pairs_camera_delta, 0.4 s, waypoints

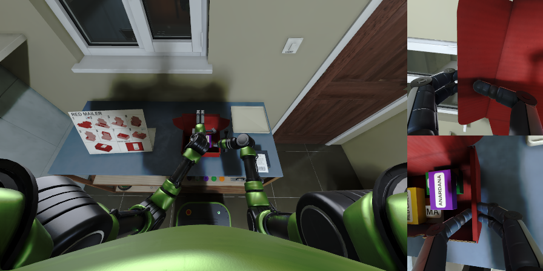R 103 67 930, -16 16 97, 99 5 16, 5, tips 0 -11 144, 12 11 145, -12 11 145. L -16 -124 819, 2 -90 45, 0 45 90, 6, tips 0 6 121, 12 -16 132, -12 -17 131. Base. Camera 911, 0 -50 -86

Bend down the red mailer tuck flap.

R: position x=+0 y=+1 z=+1 rotation rx=-0.2 ry=+0.0 rz=+0.0 grip=-5 thumb thumb_x=+0 thumb_y=+13 thumb_z=-6 index index_x=+0 index_y=-8 index_z=-3 middle middle_x=+0 middle_y=-8 middle_z=-3 | L: position x=+0 y=+1 z=+3 rotation rx=+3.0 ry=+0.1 rz=+0.2 grip=-6 thumb thumb_x=+0 thumb_y=-3 thumb_z=+1 index index_x=+0 index_y=+12 index_z=-7 middle middle_x=+0 middle_y=+12 middle_z=-7 | base forward=+0 left=+0 turn_left=+0.0
